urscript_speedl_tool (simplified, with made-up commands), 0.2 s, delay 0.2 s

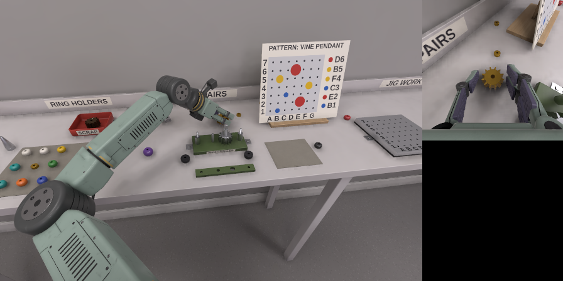R 39 409 611, 56 66 50, 66 0 -75, 56. Camera 441, 0 66 76, 100 0 0

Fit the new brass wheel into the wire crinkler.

speedl(in_tool([0.000, 0.000, 0.000, 0.00, 0.00, 0.00]), a=5)
rq_move(221)
